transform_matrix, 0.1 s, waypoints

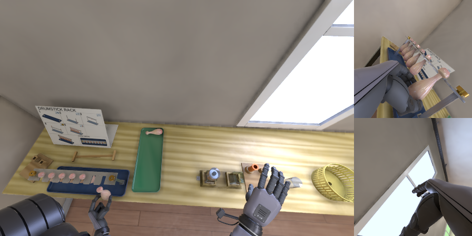R 447 -165 414, 89 -5 -45, 45 1 89, 96, tips 15 -12 123, 26 105 124, 5 106 125, -16 106 122, -40 102 103. L 35 376 103, 92 35 -17, 36 -93 3, 38, tips 16 -19 124, 23 -72 126, 5 -71 125, -12 -43 56, -28 -41 51. Base. Camera 218 38 938, 45 30 -84, 55 -83 0
right matrix: 0.043 0.455 0.890 0.447 0.999 0.005 -0.051 -0.165 -0.028 0.891 -0.454 0.414; gripper: 0.096; thumb: 0.015 -0.012 0.123; index: 0.026 0.105 0.124; middle: 0.005 0.106 0.125; ring: -0.016 0.106 0.122; little: -0.040 0.102 0.103
left matrix: 0.143 0.364 0.920 0.035 0.091 -0.931 0.354 0.376 0.986 0.033 -0.166 0.103; gripper: 0.038; thumb: 0.016 -0.019 0.124; index: 0.023 -0.072 0.126; middle: 0.005 -0.071 0.125; ring: -0.012 -0.043 0.056; little: -0.028 -0.041 0.051
base: 0.000 0.000 0.000

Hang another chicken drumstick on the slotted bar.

left matrix: 0.138 0.368 0.920 0.035 0.082 -0.930 0.359 0.376 0.987 0.026 -0.158 0.104; gripper: 0.024; thumb: 0.017 -0.030 0.122; index: 0.022 -0.065 0.124; middle: 0.005 -0.068 0.124; little: -0.027 -0.040 0.051
